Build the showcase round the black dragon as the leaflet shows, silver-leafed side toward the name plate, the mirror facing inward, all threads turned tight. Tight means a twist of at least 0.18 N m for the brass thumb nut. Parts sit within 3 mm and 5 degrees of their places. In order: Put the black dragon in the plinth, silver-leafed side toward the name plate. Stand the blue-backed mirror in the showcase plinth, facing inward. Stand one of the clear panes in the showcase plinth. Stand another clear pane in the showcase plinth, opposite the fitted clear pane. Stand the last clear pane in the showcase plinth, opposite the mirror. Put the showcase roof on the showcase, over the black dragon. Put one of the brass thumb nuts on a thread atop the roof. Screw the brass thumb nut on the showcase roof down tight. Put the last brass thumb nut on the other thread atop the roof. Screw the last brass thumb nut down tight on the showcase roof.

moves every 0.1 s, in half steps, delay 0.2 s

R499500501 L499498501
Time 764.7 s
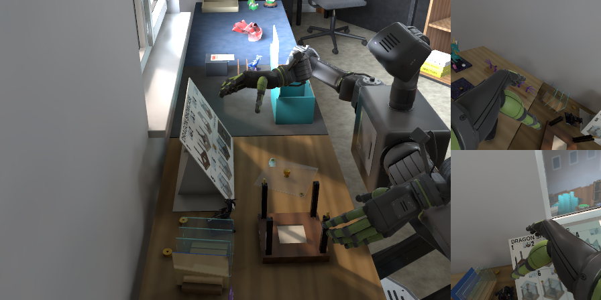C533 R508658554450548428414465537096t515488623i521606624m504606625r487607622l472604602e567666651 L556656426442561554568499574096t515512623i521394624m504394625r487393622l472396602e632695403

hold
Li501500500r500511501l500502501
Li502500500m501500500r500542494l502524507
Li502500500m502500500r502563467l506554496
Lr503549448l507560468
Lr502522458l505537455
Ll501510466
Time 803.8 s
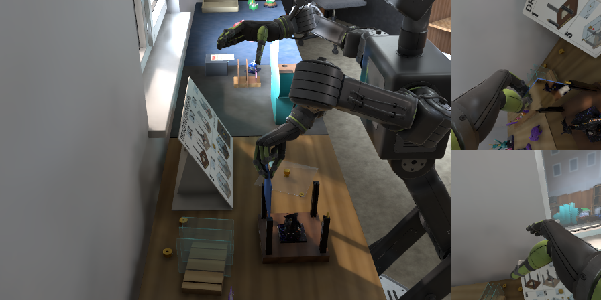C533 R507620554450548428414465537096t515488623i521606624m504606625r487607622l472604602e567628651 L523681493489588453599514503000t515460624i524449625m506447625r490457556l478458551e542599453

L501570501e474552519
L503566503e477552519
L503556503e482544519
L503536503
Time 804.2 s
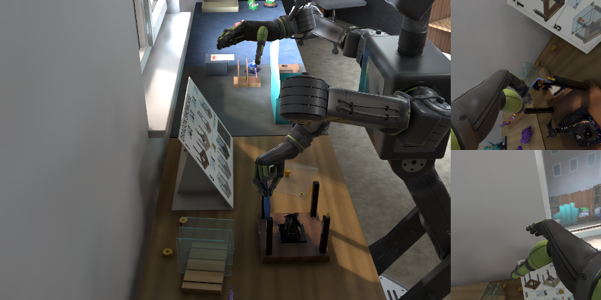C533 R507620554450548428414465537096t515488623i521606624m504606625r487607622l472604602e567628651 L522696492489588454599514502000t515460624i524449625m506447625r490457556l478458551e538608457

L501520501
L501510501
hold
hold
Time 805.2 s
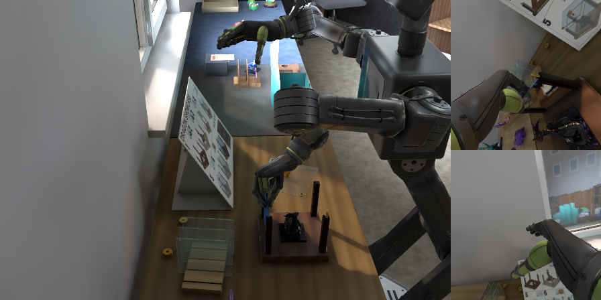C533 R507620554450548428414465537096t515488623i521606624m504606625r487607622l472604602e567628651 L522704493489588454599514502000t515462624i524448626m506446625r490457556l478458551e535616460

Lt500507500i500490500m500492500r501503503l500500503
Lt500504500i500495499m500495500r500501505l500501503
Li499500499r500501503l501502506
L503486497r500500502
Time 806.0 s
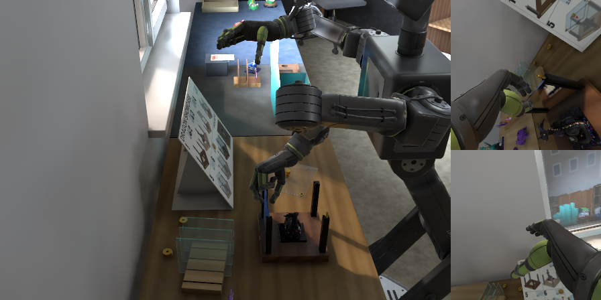C533 R507620554450548428414465537096t515488623i521606624m504606625r487607622l472604602e567628651 L522697493489588455599514502016t515469624i524438625m506437625r490459562l478461558e536611457

L503468500r500500502
L501492499r500500502
hold
hold
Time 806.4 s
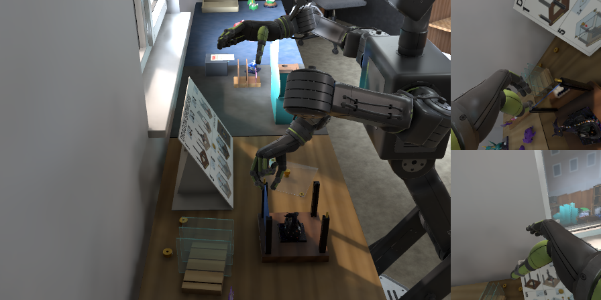C533 R507620554450548428414465537096t515488623i521606624m504606625r487607622l472604602e567628651 L523689493489588455599514502016t515469624i524438625m506437625r490459565l479461559e539604455

hold
hold
L483480512501508499500
L463462525504518496500
L445448536507526493500
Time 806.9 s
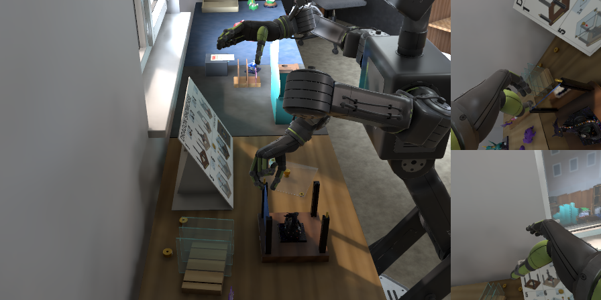C533 R507620554450548428414465537096t515488623i521606624m504606625r487607622l472604602e567628651 L522689493489588455599514502016t515469624i524438625m506437625r490459565l479461559e539604455

L433440542507532493500
L429434546507534493500e526470475
L429432546508534491500e521476481
L429432546508534491500e514486485
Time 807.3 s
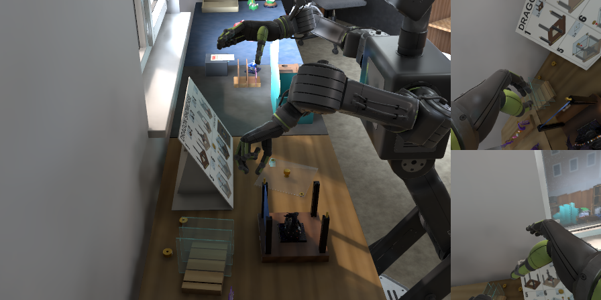C533 R507620554450548428414465537096t515488623i521606624m504606625r487607622l472604602e567628651 L511679500485590460598509485016t515469624i524438625m506437625r490459565l479461559e544598449

L428432548508534491500e507492493
L429434546508534491500e500500503
L431434545508534494500e493506507
L437446534508536494500e489514506
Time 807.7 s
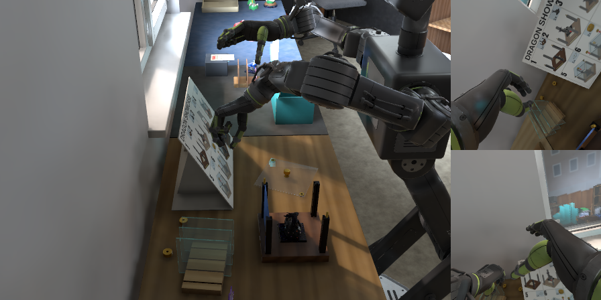C533 R507620554450548428414465537096t515488623i521606624m504606625r487607622l472604602e567628651 L494664511482593469592504461016t515469624i524438625m506437625r490459565l479461559e547594447

L446460523508536491500
L458478504508536491500
L471496490510538493500
L482514472510538493500
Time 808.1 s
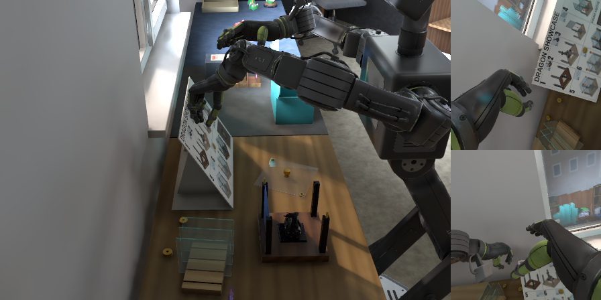C533 R507620554450548428414465537096t515488623i521606624m504606625r487607622l472604602e567628651 L480652519482596479579502439016t515469624i524438625m506437625r490459565l479461559e545597448

L493530458507536493500
L505546445507536493500
L512556437508536491500
L515562432508536491500e515564449
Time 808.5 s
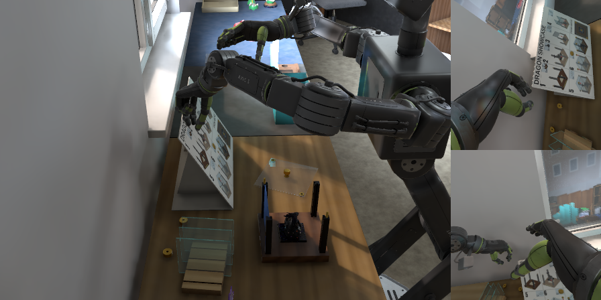C533 R507620554450548428414465537096t515488623i521606624m504606625r487607622l472604602e567628651 L475656514483598489559501419016t515469624i524438625m506437625r490459565l479461559e544607441

L516564430507536493500
L516566430507536493500
L515564432508536491500
L515566432508538491500
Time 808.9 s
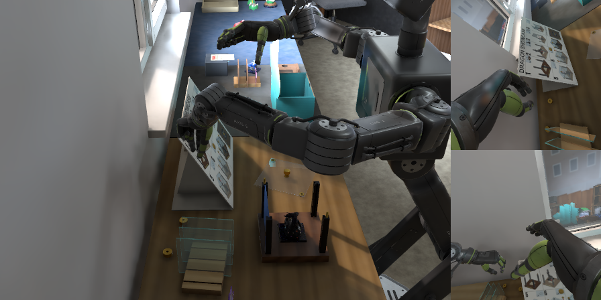C533 R507620554450548428414465537096t515488623i521606624m504606625r487607622l472604602e567628651 L478670500488599499536503407016t515469624i524438625m506437625r490459565l479461559e547621429

L515566434507538493500
L515568434507534493500e496540504
L512568440507532493500
L509564462504520496500
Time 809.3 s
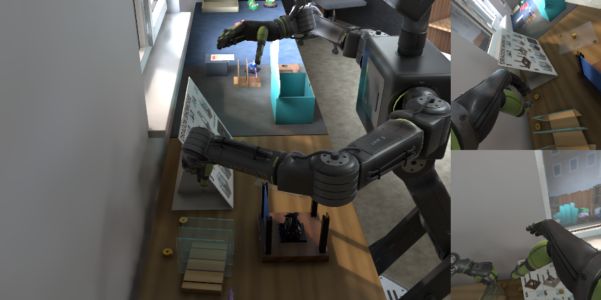C533 R507620554450548428414465537096t515488623i521606624m504606625r487607622l472604602e567628651 L482687483497600508506508401016t515469624i524438625m506437625r490459565l479461559e549637425

L505556486501508499500
L503534497
hold
hold
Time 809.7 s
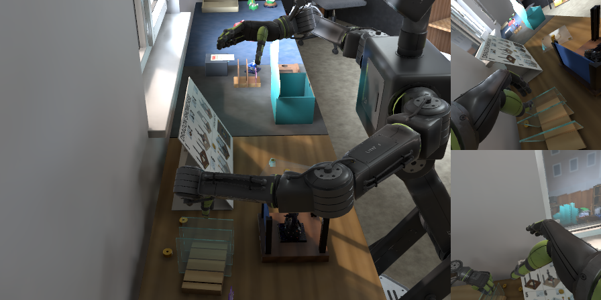C533 R507620554450548428414465537096t515488623i521606624m504606625r487607622l472604602e567628651 L484699476501599511494511401016t515469624i524438625m506437625r490459565l479461559e548643427

hold
hold
L500514508
L499532516
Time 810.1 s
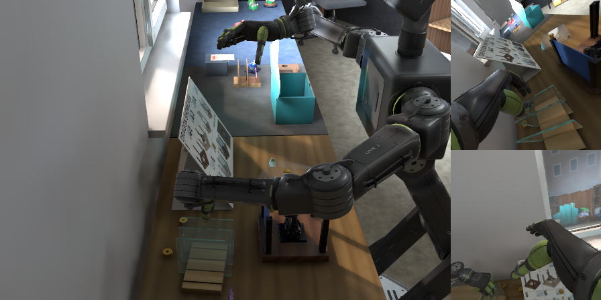C533 R507620554450548428414465537096t515488623i521606624m504606625r487607622l472604602e567628651 L483701476501599510494510401016t515469624i524438625m506437625r490459565l479461559e548643428

L500542514
L500540506
L501524501
L503506500501500501500
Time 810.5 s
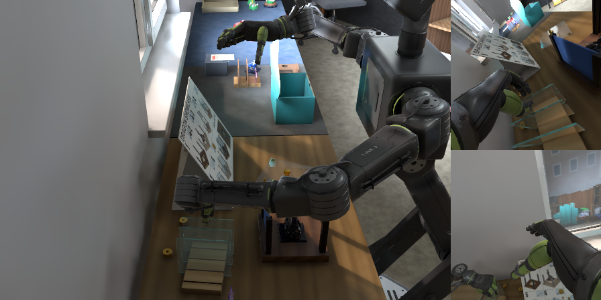C533 R507620554450548428414465537096t515488623i521606624m504606625r487607622l472604602e567628651 L483707479501599510494510401016t515469624i524438625m506437625r490459565l479461559e547647430

hold
hold
Lt500496500i500504500m500504500
hold
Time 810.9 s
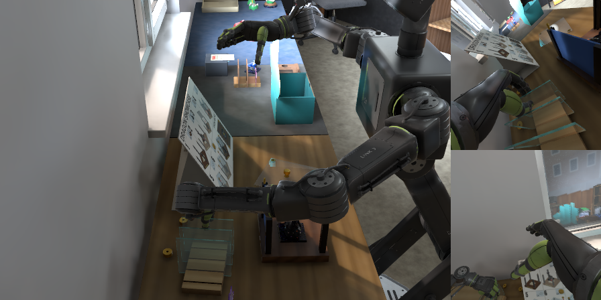C533 R507620554450548428414465537096t515488623i521606624m504606625r487607622l472604602e567628651 L483710479501599511494511401016t515469624i524438625m506437625r490459565l479461559e547649430

Lt500496500i500504500m500504500
Lt500496500i500504500m500504500
Li500504500m500504500
Lt500496500i500505500m500504500
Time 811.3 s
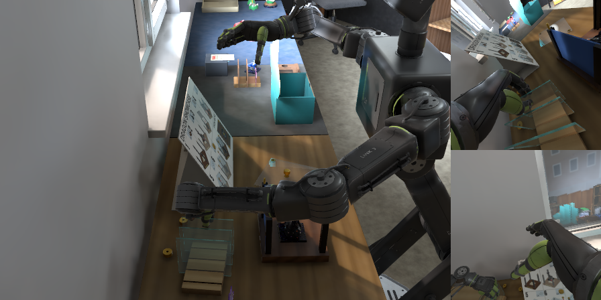C533 R507620554450548428414465537096t515488623i521606624m504606625r487607622l472604602e567628651 L483710479501599511494511401008t515465624i524442625m506441625r490459565l479461559e547649430

Lt500496500i500505500m500505500
Lt500499500i500504500m500505500
Lt502485494i498507497m500506496r500500499l500500499
Lt504469484i496513493m499512491r500500497l500500497
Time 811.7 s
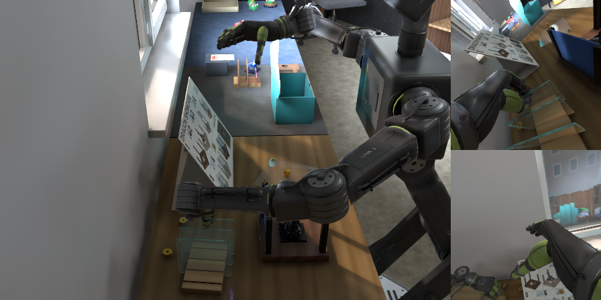C533 R507620554450548428414465537096t515488623i521606624m504606625r487607622l472604602e567628651 L483710479501599511494511401001t515462625i524446626m506446625r490459565l479461559e547649430

Lt506459474i495518489m498517487
Lt506462476i496519489r500500497l501499497
Lt506463477i496521489m497520488r500500497l501499498
Lt506464478l501499498
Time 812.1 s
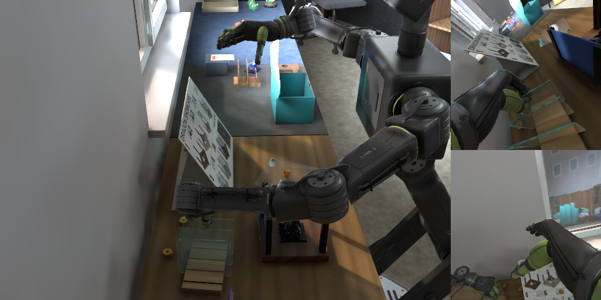C533 R507620554450548428414465537096t515488623i521606624m504606625r487607622l472604602e567628651 L483710478501599511494511401000t515458623i523447625m507446624r490459563l478460557e547649430

Lr500500497l500500498
hold
Lr500499497l500500498
L503496500
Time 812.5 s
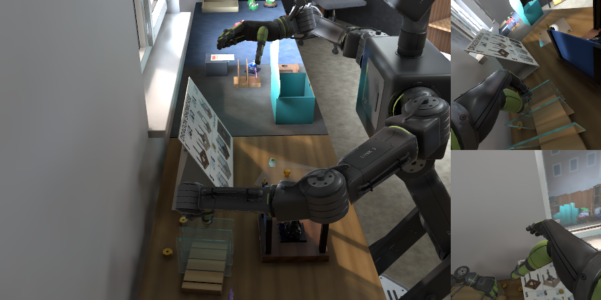C533 R507620554450548428414465537096t515488623i521606624m504606625r487607622l472604602e567628651 L483710479501599511494511401000t515458623i522447625m506446624r490459559l479460554e547649430

L503484500
L503468500r500499499l500499499e497480497
L503442500e498468493
L501420499e501460490
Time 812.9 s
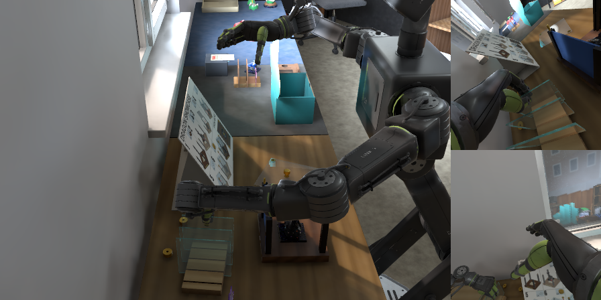C533 R507620554450548428414465537096t515488623i521606624m504606625r487607622l472604602e567628651 L483708479501599511494511401000t515458623i522447625m506446624r490458557l479459552e547648430

L503408497
L503402500
L503400500
L509402503497500500500
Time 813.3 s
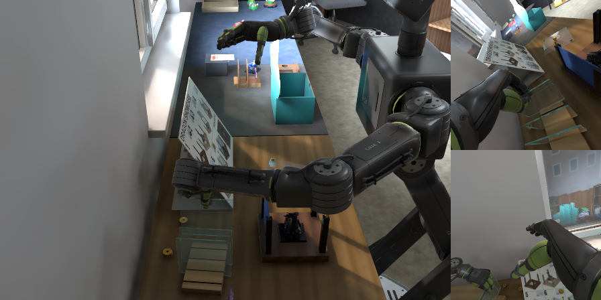C533 R507620554450548428414465537096t515488623i521606624m504606625r487607622l472604602e567628651 L483691478500599511494511401000t515458623i522447625m506446624r490458556l478458552e548640427

L530412512e510454487
L553422525
L572434532500498500500
L580442537
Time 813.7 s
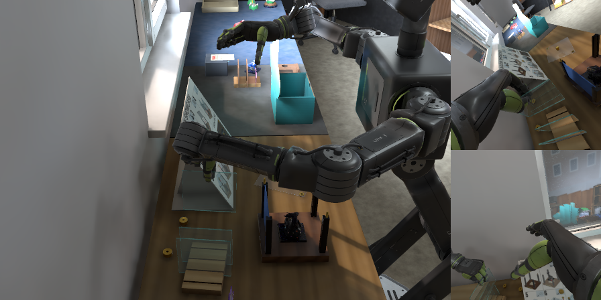C533 R507620554450548428414465537096t515488623i521606624m504606625r487607622l472604602e567628651 L487671480500600510495510401000t515458623i522447625m506447624r490458556l478458552e549631425

L588452541501496499500
L589462543501496499500e532482472
L592474545500494500500e533482474
L593486547500494500500e529488478
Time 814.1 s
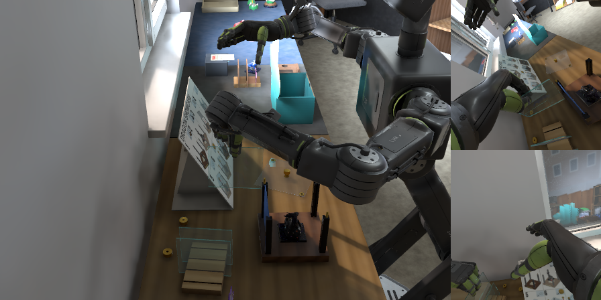C533 R507620554450548428414465537096t515488623i521606624m504606625r487607622l472604602e567628651 L504660489500599510497510401000t515458623i522447625m506447624r490458556l478458552e557626417

L596498547501492499500e528494479
L596502547501492499500e524492484
L593508547500492500500e515488492
L585514547500494500500
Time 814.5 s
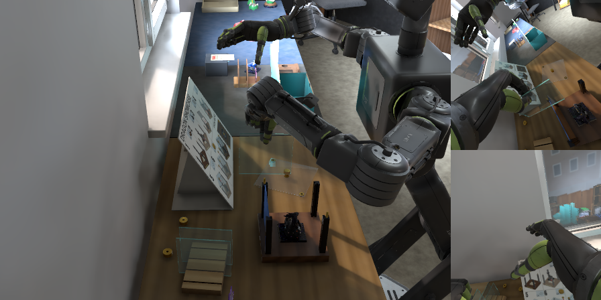C533 R507620554450548428414465537096t515488623i521606624m504606625r487607622l472604602e567628651 L524657500499599511502511401000t515458623i522447625m506447624r490458556l478458552e564623412

L562524539501496499500
L536532531
L517522516
hold
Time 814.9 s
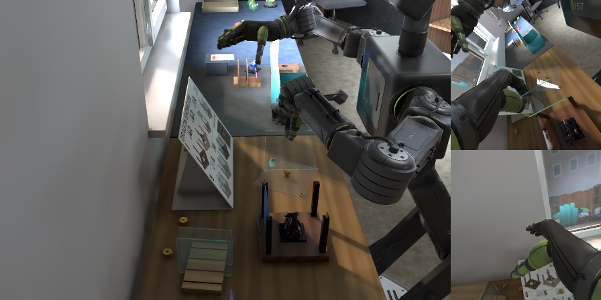C533 R508620554450548428414465537096t515488623i521606624m504606625r487607622l472604602e567628651 L539662510499599511506511401000t515458623i522447625m506447624r490458556l478458552e566621411

hold
hold
L497506494508502491500
L493518490514506483500
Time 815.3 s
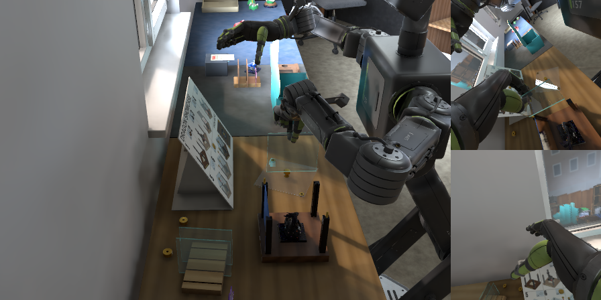C533 R507620554450548428414465537096t515488623i521606624m504606625r487607622l472604602e567628651 L540664511499599511506511401000t515458623i522447625m506447624r490458556l478458552e565621411

L494530492511506486500
L498536496505502491500
L501524499503500497500
hold
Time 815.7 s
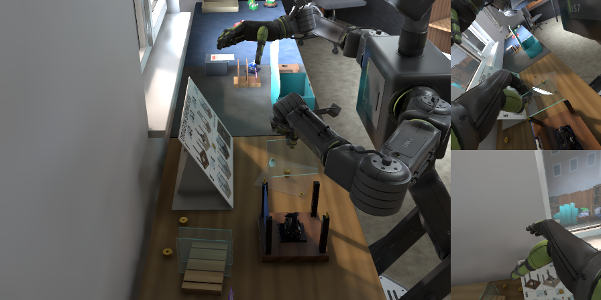C533 R507620554450548428414465537096t515488623i521606624m504606625r487607622l472604602e567628651 L539669510509598518504518402000t515458623i522447625m506447624r490458556l478458552e565627410

Lt506464479i496521489r499499499l500500499
hold
hold
hold
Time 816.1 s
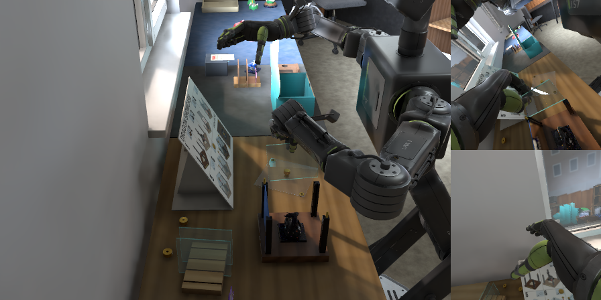C533 R507620554450548428414465537096t515488623i521606624m504606625r487607622l472604602e567628651 L539671510509598519504518402000t515458623i523447625m506446624r490457556l478458551e566629410

Li495520490l502503503
hold
Ll502503503
hold
hold
